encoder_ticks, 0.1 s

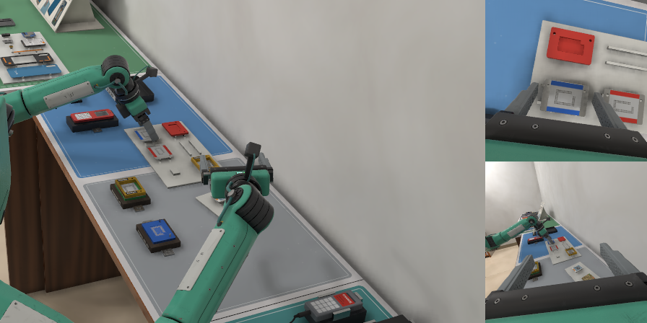R joints 64 19 -51 92 -64 48 -48, 604 113 262, -7 100 -7, 100 7 5, 110. L joints -29 59 49 109 -120 86 15, 419 691 30, 42 17 -89, 38 -93 0, 91. Torso joints 527. Base. Camera 453 -1234 1021, 11 87 -49, 99 -8 8
2778,2261,1473,3089,1325,2593,1499,110,1716,2714,2600,3283,686,3022,2219,91,527,0,0,2048

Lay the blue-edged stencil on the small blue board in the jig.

2778,2261,1473,3089,1325,2593,1498,110,1715,2711,2596,3282,683,3015,2217,91,527,0,0,2048
